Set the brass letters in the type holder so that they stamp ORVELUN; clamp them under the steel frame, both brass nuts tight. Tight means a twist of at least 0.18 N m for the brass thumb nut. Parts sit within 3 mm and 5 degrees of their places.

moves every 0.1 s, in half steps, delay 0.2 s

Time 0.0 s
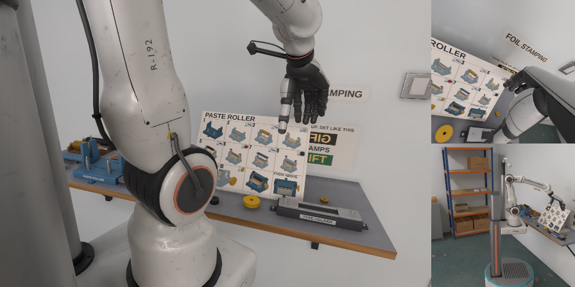C519 R559542422500600500559500581136t521485675i530648677m506649678r482650673l460647646e472456321

hold
Ri499500500m500497500
Ri497500500m500473498r500485502l500497502
Ri494500500m501438479r501441491l502469509
Ri493500499m502425446r502417458l509424494
Rm503447440r503432425l510415454
Rm502479459r502471436l506449436
Rm501496485r501495468l501487452
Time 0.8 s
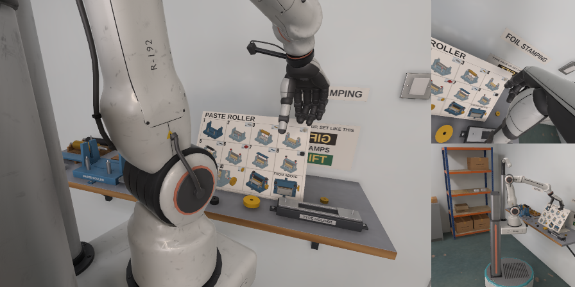C519 R559542422500600500559500581109t521484675i524647677m507583652r483586659l464606654e472456321

R500500500m500499491r501500493l500501483
Rr501500497l501500495
Rr500501498l501500497 B499504500
B496514500
Rl501501498 B493528500
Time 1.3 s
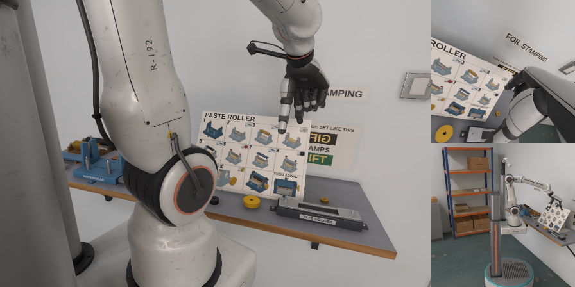C519 R559542422500600500559500581097t521484675i522643678m509562607r486556595l469554589e472456321

B490542500
Rl500501498 B487551500
B486557500
B485558500
B486556500
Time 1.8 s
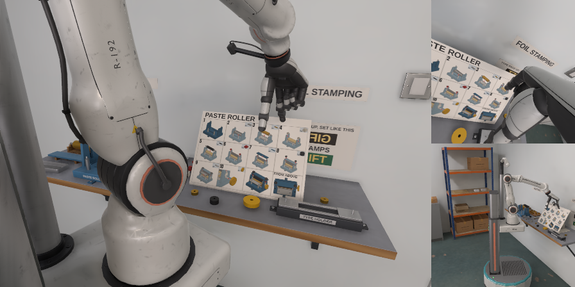C519 R544542429499600500559501581097t521484675i522643678m509561606r486557594l470555586e456456327

B487550500
B490541500
B493528500
B497514500
hold
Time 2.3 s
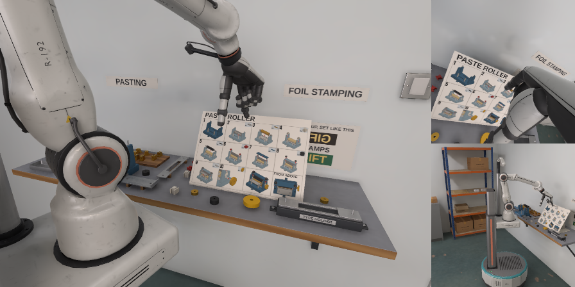C519 R516542440500600500559500581097t521484675i522643678m509561606r486557594l469555585e429456338

hold
hold
hold
hold
hold
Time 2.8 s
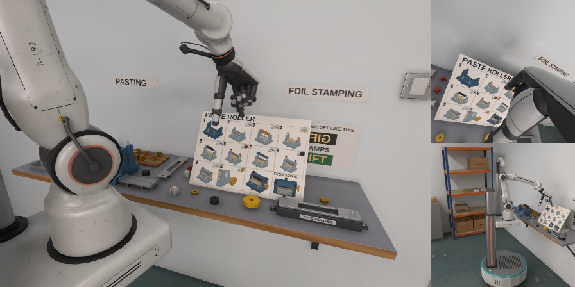C519 R513542441500600500559500581097t521484675i522643678m509561606r486557594l469555585e426456340

hold
R487500509t500503501i500499500
R469500519500498500500t500508501i500493500
R447500534501496499500t500511501i500492499
R428500548501494499500t500512500i500492499
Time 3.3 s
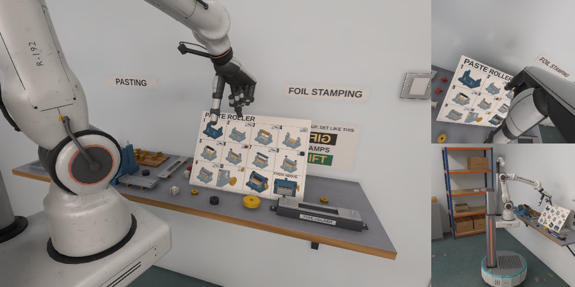C519 R511542443499600500559500581093t522486676i522640679m509561606r486557594l469555585e426456340

R412500560500494500500t500512500i500491499
R406502565501492501500t500512500i500488500
R407502564503492500500t500513500i500487500
R404502564503492500500t500512500i500487500
R404504564504490502500t500511500i500487500
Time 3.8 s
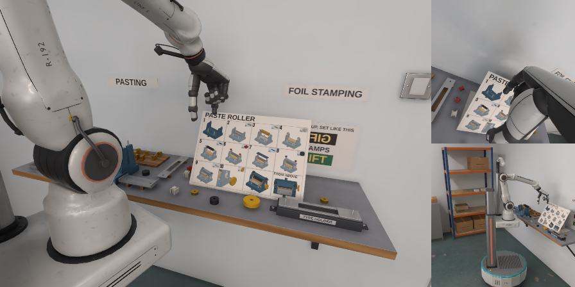C519 R487543459501600500554499584061t522508677i522621678m509561606r486557594l469555585e431456336

R404508567504488502500t500510500i500488500
R406510565504486502500t500510500i500488500
R403510565504484502500t500510500i500490500
R404510564504484502500t500510500i500496500
R406512563504484502500t500499500
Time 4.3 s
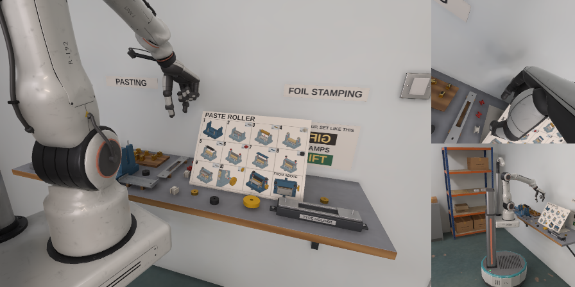C519 R460545477502600502544497590035t522525677i522602678m509561606r486557594l469555585e437455344

R413512559504484502500t500505499i500492499m500501498r500500499l501500499
R422510554504486502500t500502500i499498500m500501500r500500501l501500500
R444506539504490502500t500505500
R463504525503494503500t500501500i499500500m500500501r500500501
R485500510503496503500t500510498i501489498m500500497r500500497l500501498
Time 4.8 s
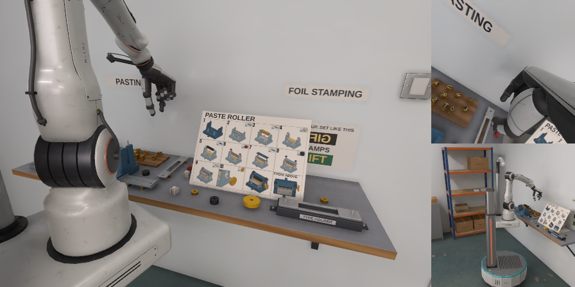C519 R438548491503600504533495594027t522531676i522597678m509562605r486557594l470555584e438454355

Rt500501500i500501500m500499500r500500499l500501500
Rt500504500i500498500m500500501l500500499
Rt499497501i499506501r500500501l500499501
Rt500498501r500500501
hold
